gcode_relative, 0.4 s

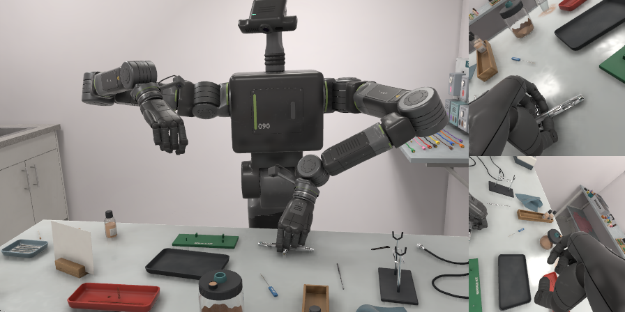R 398 -266 264, 4 4 -100, 76 64 6, 12, tips 17 27 106, 17 67 108, 7 43 74, -10 40 66, -22 39 60. L 366 -10 -3, -6 -20 -98, -94 34 -1, 3, tips 18 -33 106, 19 -58 108, 7 -45 62, -11 -43 55, -23 -42 51. Base. Camera 1377 -72 502, -97 -5 -24, -4 100 -4

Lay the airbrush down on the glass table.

T1 G91 G1 X0.0 Y0.0 Z0.0 A0.0 B0.0 C0.0 S11.9
T2 G91 G1 X0.2 Y0.5 Z2.9 A0.0 B0.0 C0.0 S17.9
T2 M100 (thumb) -1.1 8.0 0.9
T2 M100 (index) -1.0 -11.0 0.4
T2 M100 (middle) 0.0 1.4 9.4
T2 M100 (ring) 1.2 2.7 8.1
T2 M100 (little) -0.8 1.2 5.1
